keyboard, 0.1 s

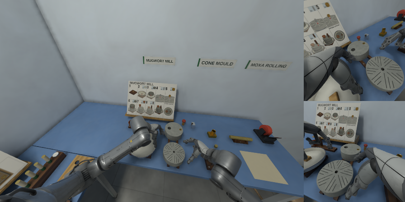R 216 620 326, -52 85 12, 16 -3 99, 104, tips 9 -10 133, 26 112 135, 7 113 135, -11 43 71. L 48 598 394, 29 93 -22, -41 -9 -91, 91, tips 10 2 134, 26 -106 136, 7 -104 136, -11 -44 71. Base. Camera 716, 0 59 81, 100 0 0

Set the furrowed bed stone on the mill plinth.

L> d4 r2 s8 i1 q3 l3 z13 thumb 0 2 0 index 0 -1 0 middle 0 -2 0
